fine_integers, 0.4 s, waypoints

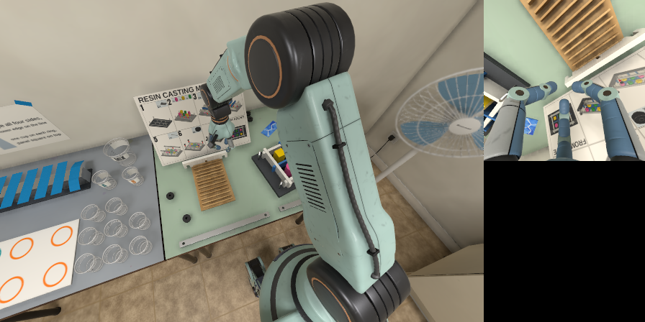R 499 101 914, 0 -1 -100, 92 39 -1, 28, tips 0 -22 146, 19 11 146, -19 11 147. Base. Camera 39 187 1515, 51 -18 -84, -33 -94 0
49936,10087,91434,17362,26144,-189,2806,0,-2183,14641,1916,1107,14646,-1921,1100,14693,0,0,0

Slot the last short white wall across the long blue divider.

52369,18214,88456,21917,22528,-37,2824,0,-2222,14635,1929,1105,14642,-1926,1114,14689,-11,14,0
